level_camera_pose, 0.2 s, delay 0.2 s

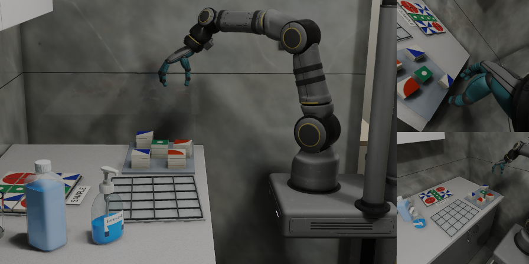R -65 362 1822, 0 100 0, -100 0 -3, 54, tips 13 7 105, 18 73 106, 3 75 105. Base. Camera 1490, 0 27 96, 100 -1 0
R484591706500600500400500497054t500500500i500500500m500500500 B500500500

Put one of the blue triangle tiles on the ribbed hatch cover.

R465614707500600500400500497058t500498500i500502500m500501500
